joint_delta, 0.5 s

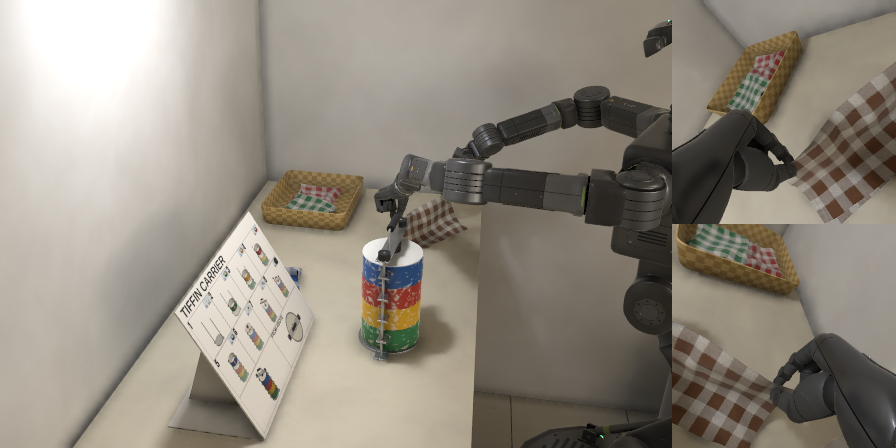R joints 91 32 -104 81 53 -58 78, 626 -166 96, 3 5 -100, 98 -21 2, 0, tips 18 39 123, 20 53 125, 7 45 63, -10 43 56, -22 42 51. L joints 91 17 -109 61 79 -37 36, 664 61 90, 2 -6 -100, -94 34 -4, 0, tips 15 -41 125, 17 -54 126, 7 -45 62, -10 -43 56, -22 -42 51. Torso joints 300. Base. Camera -273 1585 954, 54 -72 -44, -80 -60 0

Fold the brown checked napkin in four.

R461471501417483549479500t499518493i500483492r500500500l501499501 L450455519396519539435500t502476490i504525489m500500500r500500500l500500500 B500500500
